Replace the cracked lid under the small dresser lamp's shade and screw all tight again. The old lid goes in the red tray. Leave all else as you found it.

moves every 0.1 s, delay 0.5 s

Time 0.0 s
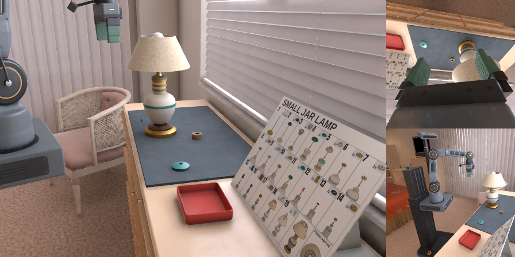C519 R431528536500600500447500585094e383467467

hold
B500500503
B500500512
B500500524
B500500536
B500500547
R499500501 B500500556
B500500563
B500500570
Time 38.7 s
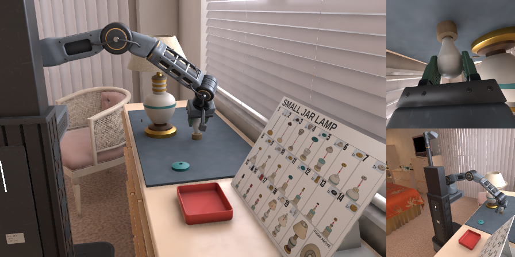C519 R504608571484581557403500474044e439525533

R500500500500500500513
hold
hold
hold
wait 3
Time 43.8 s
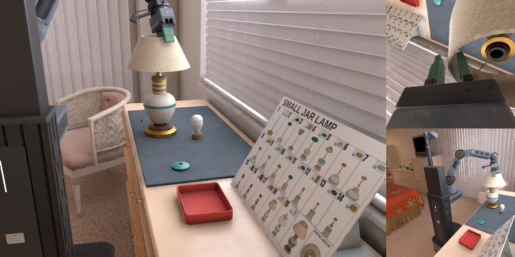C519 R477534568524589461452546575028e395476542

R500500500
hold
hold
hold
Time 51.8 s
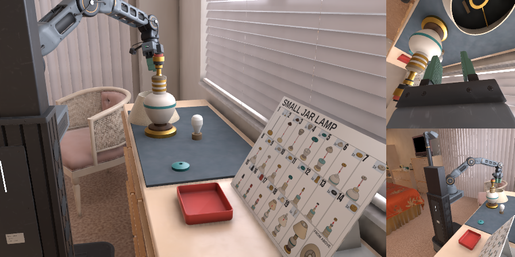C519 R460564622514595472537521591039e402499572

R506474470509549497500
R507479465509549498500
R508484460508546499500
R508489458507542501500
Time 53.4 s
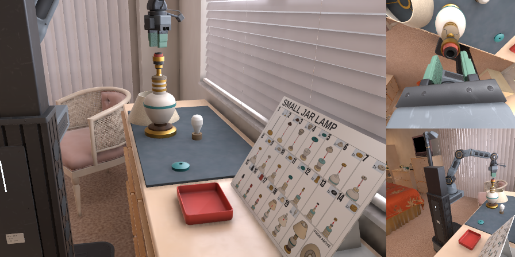C519 R467538584500600500570500428039e395476541

R500511500
R500513500
R500512500
R500507500
hold
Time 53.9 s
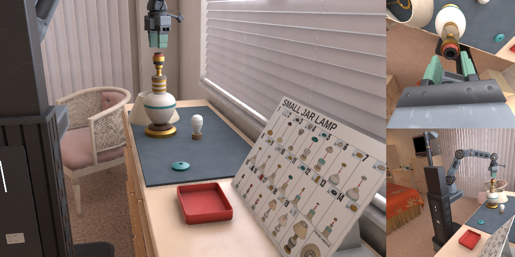C519 R467539584500600500570500428039e395476541

hold
R500500500500500500479
hold
hold
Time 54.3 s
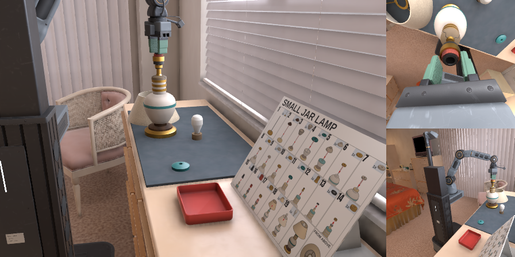C519 R467544584500600500570500428039e396476541

hold
hold
hold
hold
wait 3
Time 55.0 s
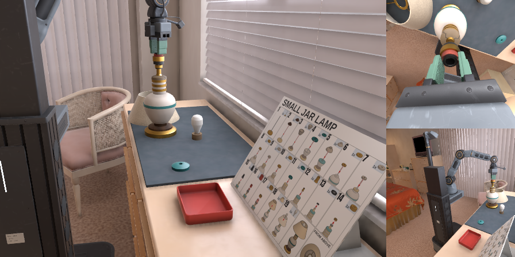C519 R467544584500600500570500428028e396476541

R500500500500475500500
R500499500500450500500
R500499500501440500500
R500499500501439500500
R500499500500440500500
R500499500500441500500
R500499500500440500500
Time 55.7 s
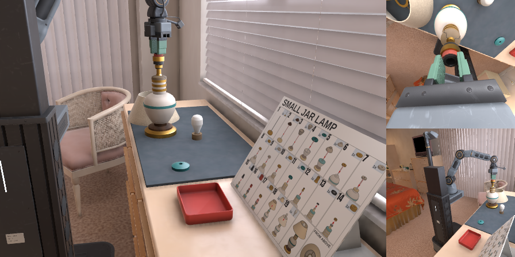C519 R467544584500600500585500447027e396476541

R500499500500440500500
R500499500500440500500
R500500500500440500500
R500500500500439500500
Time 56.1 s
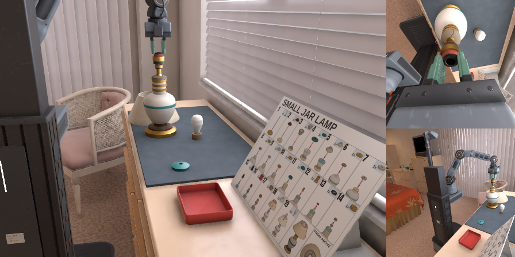C519 R467544584500600500597500523027e396476541

R500499500500440500500
R500499500500441500500
R500499500500440500500
R500499499500440500500
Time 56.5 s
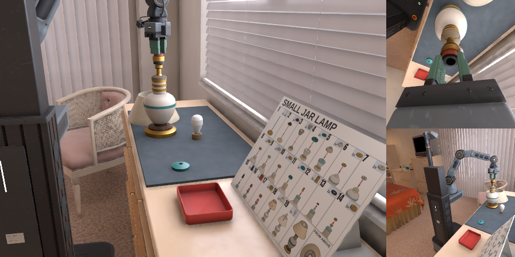C519 R467543584500600500533500595027e396476541

R500499499500440500500
R500499499500440500500
R500499499500441500500
R500499499500440500500
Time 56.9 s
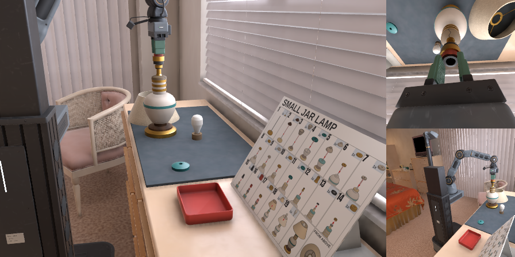C519 R467543584500600500446500584027e396476541

R500499499500439500500
R500499499500440500500
R500499499500440500500
R500499499500439500500
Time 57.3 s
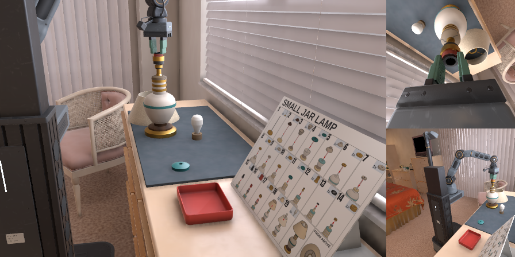C519 R467543584500600500401500510027e396476541

R500499499500440500500
R500499500500440500500
R500499500500445500500
R500500500500465500500
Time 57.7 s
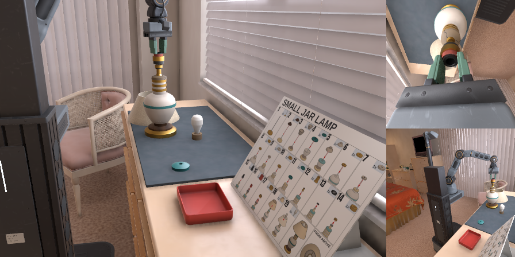C519 R467543584500600500430500428027e396476541

hold
R500500499500498500500
hold
hold
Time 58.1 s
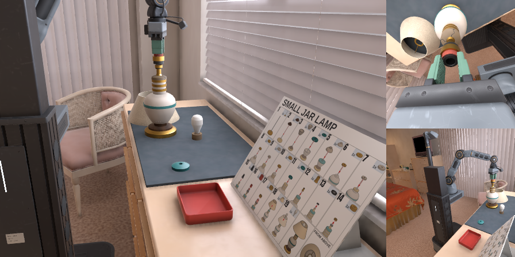C519 R467543584500600500502500400027e396476541

R500500500500500500510
R500500500500500500508
hold
hold
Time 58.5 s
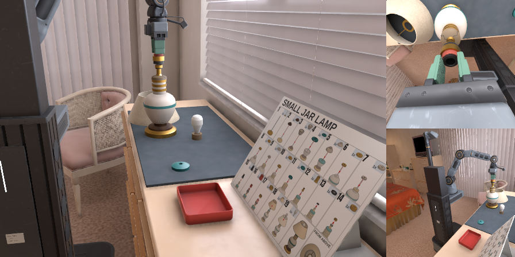C519 R467543584500600500533500405027e396476541

R500500500500504500500
R500499500500525500500
R500499500500547500500
R500500500500557500500
R500500500499560500500
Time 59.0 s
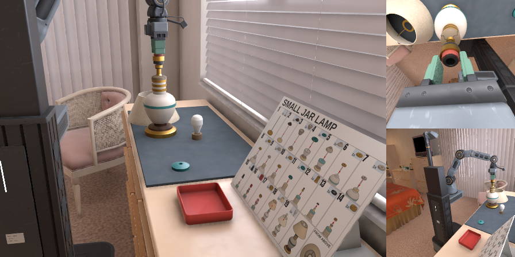C519 R467543584500600500533500405035e396476541

R500500500499560500500
R500500500500560500500
R500500500500560500500
R500500500500560500500
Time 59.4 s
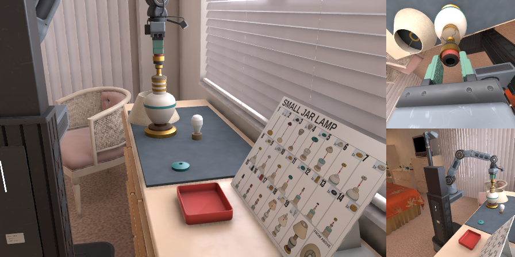C519 R467543584500600500486500401035e396476541

R500500500500560500500
R500500500500560500500
R500500500500560500500
R500500500500559500500
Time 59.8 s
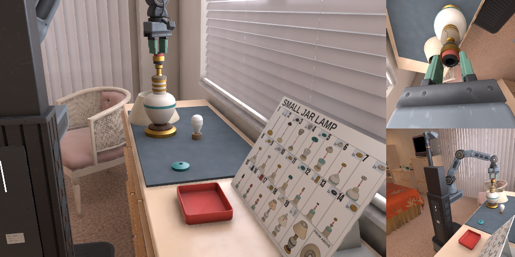C519 R467543584500600500414500449035e396476541

R500500500500560500500
R500500500500560501500
R500500500500560501500
R500500500500560500500
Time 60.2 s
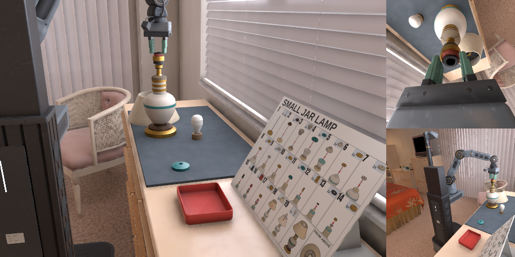C519 R467543584500600500407500535035e396476541

R500500500499560500500
R499500500500560500500
R500500500500560500500
R500499500500560500500
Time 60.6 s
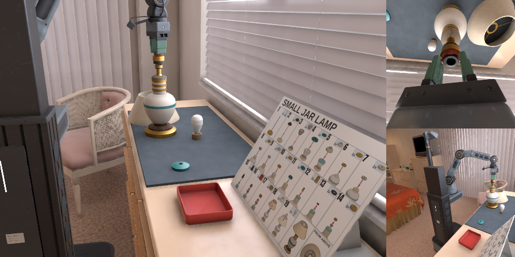C519 R467543584500600500469500595035e396476541

R500500500500560500500
R500500500500559500500
R500500500500559500500
R500500500500559500500
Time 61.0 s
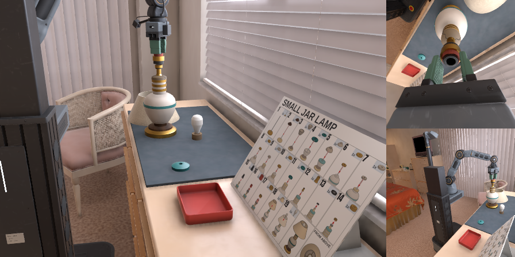C519 R467543584500600500545500589035e396476541

R500500500500560500500
R500500500500556500483
R500500500500535500500
hold
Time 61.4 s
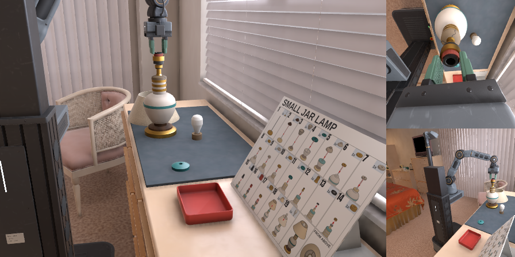C519 R467543584500600500600500509035e396476541

R500500500500502500500
hold
hold
R500500500500495500500
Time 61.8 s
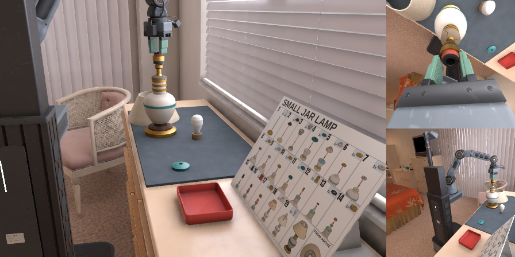C519 R467543584500600500574500433035e396476541

R500499500500475500500
R500499500500453500500
R500499500500442500500
R500499500500440500500
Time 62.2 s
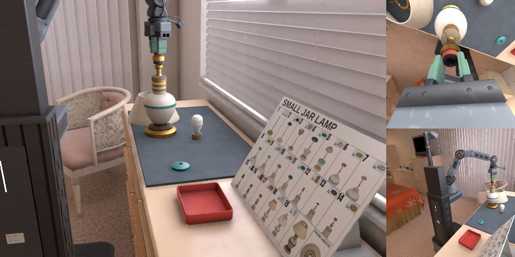C519 R467543584500600501571500429028e396476541

R500499500500440500500
R500499500500440500500
R500499500500440500500
R500499500500441500500
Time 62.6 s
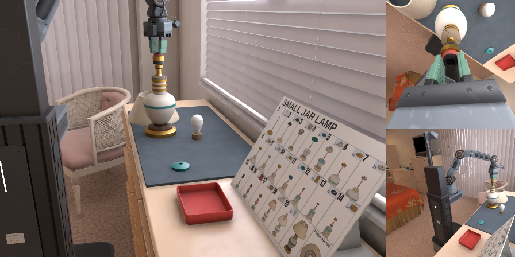C519 R467543584500600500595500470027e396476541

R500499500500440500500
R500499500501440500500
R500499500501440500500
R500499500500440500500
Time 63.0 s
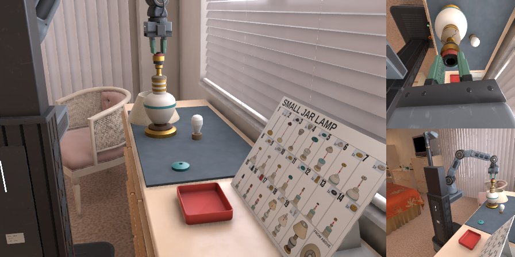C519 R467543584500600500583500556027e396476541

R500499500500440500500
R500499500500440500500
R500499500500440500500
R500499499501440500500
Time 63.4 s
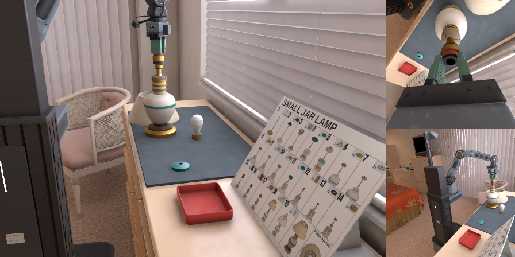C519 R467543584500600500508500600027e396476541

R500499499501440500500
R500499499500440500500
R500499499499440500500
R500499499500440500500
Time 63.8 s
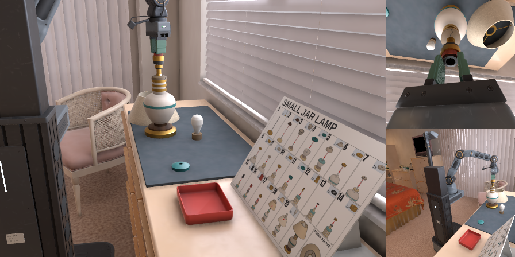C519 R467543584500600500427500568027e396476541

R500499499500439500500
R500499499500440500500
R500499500500440500500
R500499500500440500500
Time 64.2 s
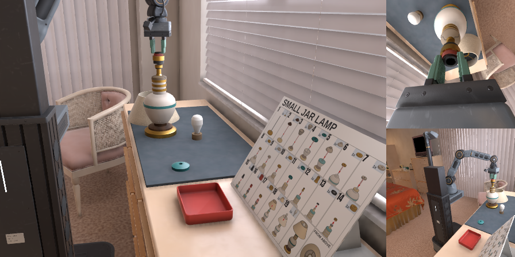C519 R467543584500600500401500486027e396476541

R500499499500440499500
R500499499500444499500
R500500500500466500500
R500500500500488500500
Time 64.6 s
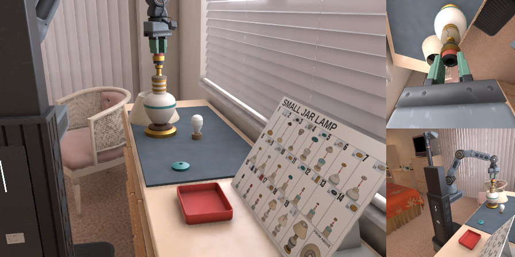C519 R467543584500600500450500413027e396476541

hold
hold
R500500500500500500510
R500500500500500500508
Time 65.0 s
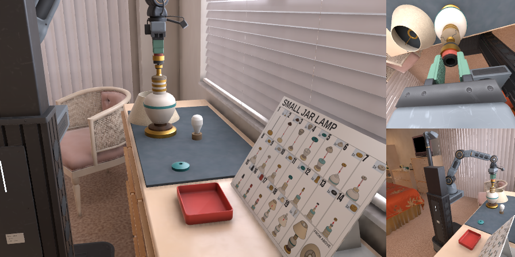C519 R467543584500600500530500405027e396476541

hold
hold
R500500500500504500500
R500500500500525500500
R500499500500547500500
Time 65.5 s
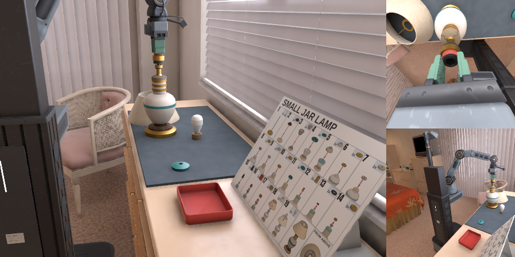C519 R467543584500600500534500406027e396476541

R500499500500558500500
R500500500500560500500
R500500500500560500500
R500500500500559500500
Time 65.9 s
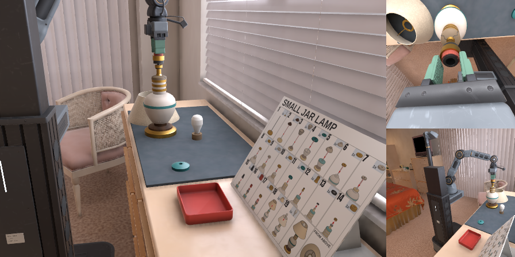C519 R467543584500600500528500404035e396476541

R500500500500560500500
R500500500500560500500
R500500500500560501500
R500500500500560501500
